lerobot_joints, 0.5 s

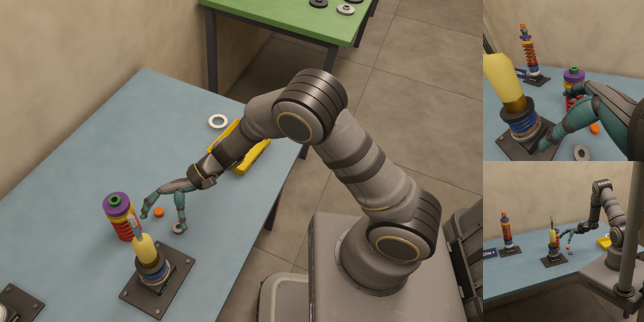R joints 21 44 -10 111 102 56 -87, 511 -58 125, 14 74 -66, 98 -18 1, 81, tips 13 -11 103, 20 89 104, 6 90 106. Torso joints 534. Base. Camera 320 298 852, 4 -60 -80, -99 -11 4
{"j1.pos": 20.6, "j2.pos": 43.5, "j3.pos": -10.5, "j4.pos": 111.2, "j5.pos": 101.8, "j6.pos": 56.4, "j7.pos": -86.6, "grip.pos": 100, "thumb_x.pos": 12.9, "thumb_y.pos": -10.5, "thumb_z.pos": 102.9, "index_x.pos": 20.0, "index_y.pos": 88.7, "index_z.pos": 104.2, "middle_x.pos": 5.6, "middle_y.pos": 89.7, "middle_z.pos": 105.5, "t1.pos": 534.3, "forward.pos": 0.0, "left.pos": 0.0, "turn_left.pos": 0.0}

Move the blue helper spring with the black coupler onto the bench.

{"j1.pos": 16.8, "j2.pos": 44.8, "j3.pos": -10.1, "j4.pos": 105.9, "j5.pos": 93.5, "j6.pos": 55.6, "j7.pos": -83.6, "grip.pos": 100, "thumb_x.pos": 12.9, "thumb_y.pos": -10.5, "thumb_z.pos": 102.9, "index_x.pos": 19.8, "index_y.pos": 88.1, "index_z.pos": 104.6, "middle_x.pos": 5.7, "middle_y.pos": 89.9, "middle_z.pos": 105.5, "t1.pos": 534.3, "forward.pos": 0.0, "left.pos": 0.0, "turn_left.pos": 0.0}
